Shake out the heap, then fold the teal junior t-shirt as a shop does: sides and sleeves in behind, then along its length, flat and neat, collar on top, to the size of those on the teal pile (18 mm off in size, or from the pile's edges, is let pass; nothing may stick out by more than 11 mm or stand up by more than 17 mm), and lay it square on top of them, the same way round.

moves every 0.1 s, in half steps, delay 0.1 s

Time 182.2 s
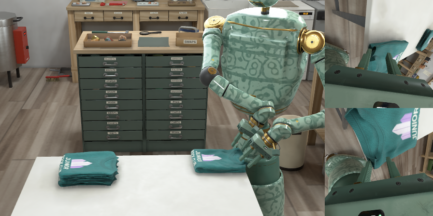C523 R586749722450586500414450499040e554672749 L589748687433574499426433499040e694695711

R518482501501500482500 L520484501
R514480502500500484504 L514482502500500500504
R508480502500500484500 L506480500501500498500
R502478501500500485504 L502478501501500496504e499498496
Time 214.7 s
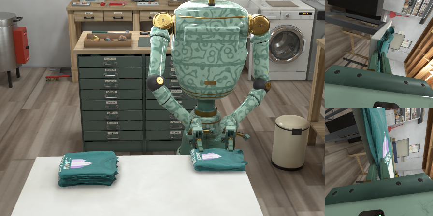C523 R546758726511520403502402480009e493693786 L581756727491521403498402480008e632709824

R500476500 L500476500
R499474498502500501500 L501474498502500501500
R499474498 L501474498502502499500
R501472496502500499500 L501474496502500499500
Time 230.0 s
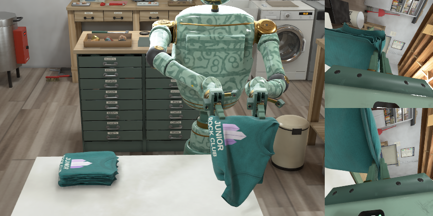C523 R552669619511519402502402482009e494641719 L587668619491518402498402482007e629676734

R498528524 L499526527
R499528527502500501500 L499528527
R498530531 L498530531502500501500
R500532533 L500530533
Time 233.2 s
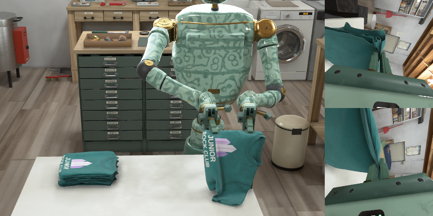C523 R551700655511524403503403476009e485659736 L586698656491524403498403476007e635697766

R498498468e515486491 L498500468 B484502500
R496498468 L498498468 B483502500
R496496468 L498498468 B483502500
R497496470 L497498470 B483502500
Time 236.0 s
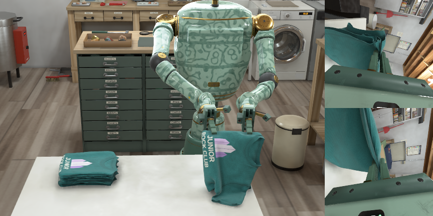C523 R551703661511524404503403476009e498658757 L586702661490524403498403476007e628687776

R501534544 L501532546
R499532543 L501532544
R499532543 L499534545
R501534546e489520512 L499532545
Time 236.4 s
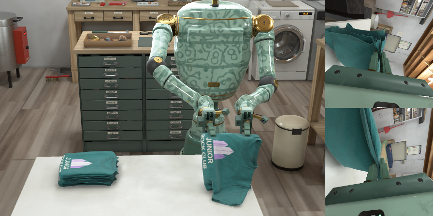C523 R551711671511524404503403476009e493665760 L586710672490524403498403476007e631696787

R499534543 L499532543
R499532543 L501534544
R501534544 L499534543
R500534541 L499532543
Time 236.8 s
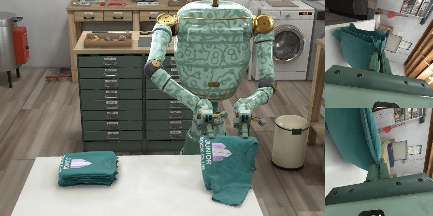C523 R551718679511524404503403476009e491668762 L586717680491524403498403476007e632700793

R500534541 L499534543
R500534541 L499534543
R500536541 L500536541
R500536541e498522514 L500536541
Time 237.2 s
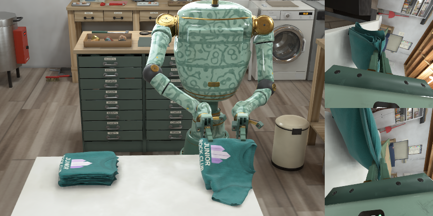C523 R551726689511524403503403476009e490676767 L586725690491524403498403476007e632705803

R500536541498500499500e500520515 L498536541
R500536541 L500534541
R500536541 L500534541498500499500
R500534539 L500534541
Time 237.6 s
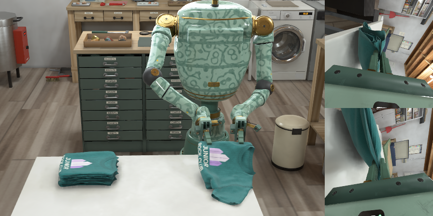C523 R551733697511523403503403477009e490679770 L586732697491524403498403476007e632707809

R500534539 L498534539
R500532539498500499500 L501532537
R499530537 L501530537
R499526535 L499526537498500501500
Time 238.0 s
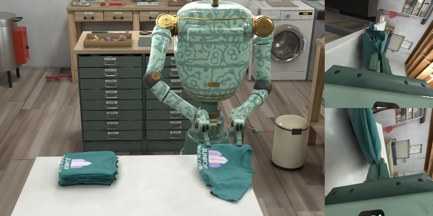C523 R551740705511523403502403478009e490685774 L586739705491523403498403477007e632709816

R499524535 L499524537e509502521
R499522535 L499522535e510502519
R500522533 L500520533
R500522533498500499500 L500520533
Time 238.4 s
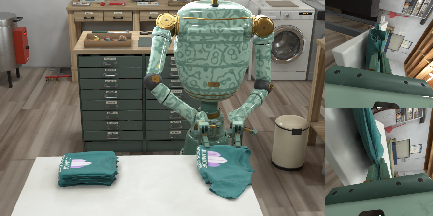C523 R551746713511523403502403477009e490690779 L586745714491522403498403478007e633710823

R500518533e505512514 L500520533
R500518533 L500518531498500499500
R500518531 L500518531
R498518531 L500516531
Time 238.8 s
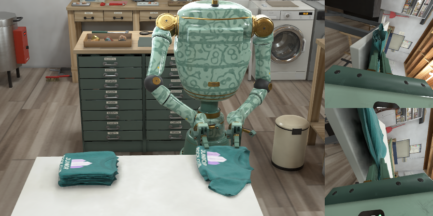C523 R551750719511522403502402478009e491692782 L586748720491522403498402478007e633710826

R499514529498500501500 L498514531
R501514529 L499514529
R501512527 L499512529498500499500
R500510525 L499510527
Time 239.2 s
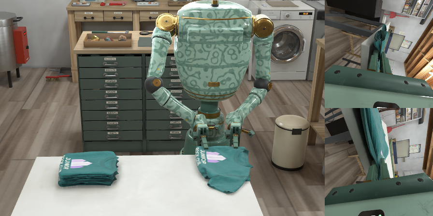C523 R551754726511521403503402479009e491695786 L586752727491521403498402479007e634710830

R500506516 L500506516
hold
hold
hold
hold
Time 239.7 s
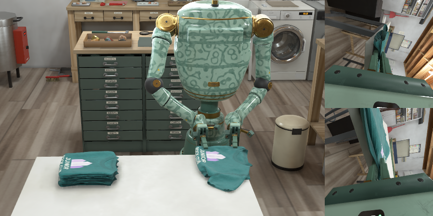C523 R551754728511521403503402479009e491696788 L586753729491521403498402479007e635710832

hold
R499504502 L499504502
R499510502 L501510502
R499510504 L501510502
R499504502500500500504 L499504502500500500505
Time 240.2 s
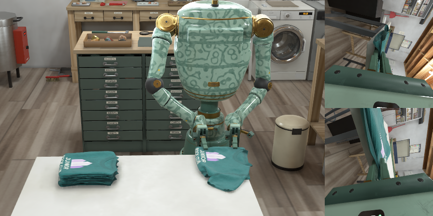C523 R551756728511521403503402479009e492697788 L586754729491521403498402479007e635710831

hold
R500496500500500500514 L500496500500500500515
R500492500 L501492498
R501490498500500500512 L501490498500500500511
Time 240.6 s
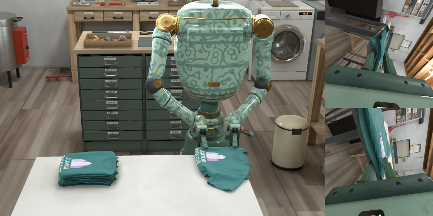C523 R551756728511521403503402479025e491697788 L586754729491521403498402479024e635710831

R501488498 L498488499
R500490500498500499503 L500490500500500500504
R501492504 L499492504
R500494508500500500504 L499494510500500500504
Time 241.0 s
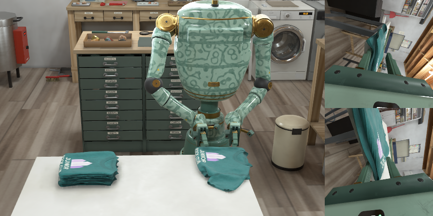C523 R551754728511520403502402480040e491696788 L586752729491521403498402479039e635710832

R499496512 L499496518
R499496518500500500503e496500501 L500496523500500500503
R500496523 L500494525
R500496523500500500504 L500496525499500502504
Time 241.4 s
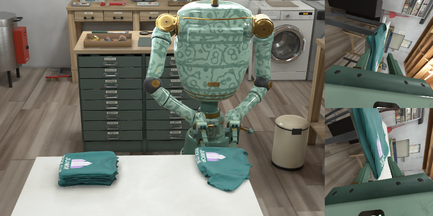C523 R551753731511521403502402480047e490696788 L586751732491521403498402479046e635710835

R500496523 L499494518
R499494520 L500494515500500500500
R499492518502502501500 L502492509502502499500
R500488516506504500503 L503488503507504498503
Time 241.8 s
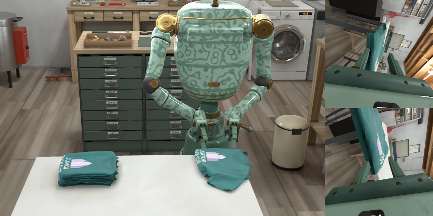C523 R551752736510521403502402479051e488697790 L586750736490522403498402478050e637710839

R498482514513506499500 L506484502513506497500
R498478514519508499500 L510478503517506496500
R496472515525512500500 L512472501522508495500
R496470515529514499503e484494500 L512470501526512494503
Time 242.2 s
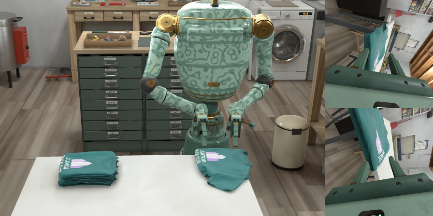C523 R550747739505534406500406466054e484696791 L588746737487534407494406466053e641709842

R498468516531514500500e490496499 L514470504531514493500
R496466515533516500500e495502505 L513470505535514493500
R496464515533516498500e499506510 L511470507535514493500
R496464515533516498503e507510512 L509468506533514492503
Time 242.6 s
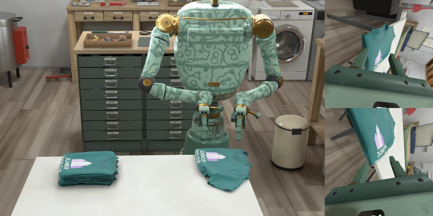C523 R550741742496553415496415447057e482696791 L590740737481553417486415449056e651707836

R498466514531516500500e515512512 L507470506533514492500
R499468512529514499500 L507470506531512493500
R498470508526516494500 L505472503527510492500
R500470508523516491500 L503472503525508490500
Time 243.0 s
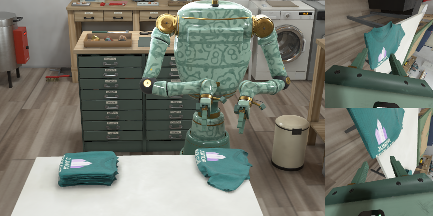C523 R549733745489571430488429430060e484698794 L592733739477571433476429434059e657704827

R500472508521518489500 L502472501523506490500
R502470507521518489500 L502474499523506490500
R504470507521518489500 L501474498523508490500
R504472507519516490500e546518520 L501474498521508489500
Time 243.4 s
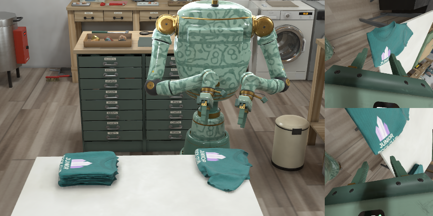C523 R549727746487582444473443422060e491702798 L592728739479583447467444424059e654704818

R501484504512510495500e517500490 L502482499512504493500
Re484478459
Re468464440
Re467456436
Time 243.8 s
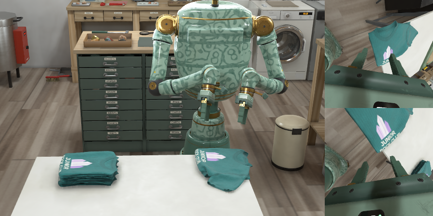C523 R550724747487586451467450420060e494702797 L592725739481587454463451421059e651704812

Re470452432 L500500500
R500498500e474444431
Re480440433
R500498500500500500500e486434434
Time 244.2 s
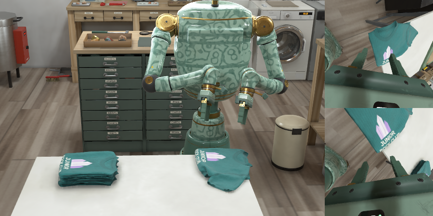C523 R550724747487586451467449421060e487689780 L592725739481587454463451421059e650704812

Re491430438
R498498499502500501503e497426441 L500498500500500500503
R498490501507506498500e499440456 L501492498507502496500
R500480506517512492500e501462473 L503480497517506492500
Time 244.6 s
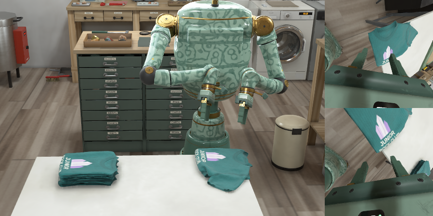C523 R550724747486586451466450420063e486678770 L592725739481587455462451421062e650704812

R504472507521516489500 L502472494521506489500
R506470508521518489500 L502472492521506489500
R506470508521518489500 L503470490521508489500
R508470508523516490500 L503470490521508489500
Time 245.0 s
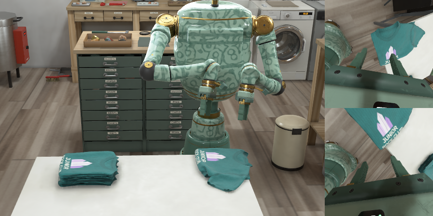C523 R550719748488593466453464419063e486671765 L593719737486594469455466417062e645703803

R507470506521516489500 L503470488521508489500e506460429
R509472506521518489500 L504470486521508491500e531440419
R509470506521518489500 L506470485521506491500e539428419
R510470509521518489500 L505470487521506489500e532422424
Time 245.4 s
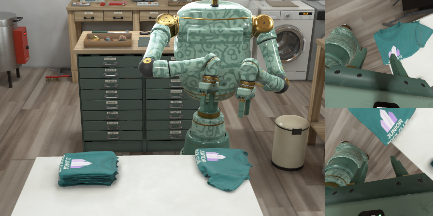C523 R552713749493598482441482422063e485666763 L593713734492598484448482416062e645695788

R508470508521518489500 L505470489521506489500e526420430
R509472506521516489500 L504470486519506490500e518422439
R507478504517512492500 L503478490514504495500e511446459
L503488497e504476485
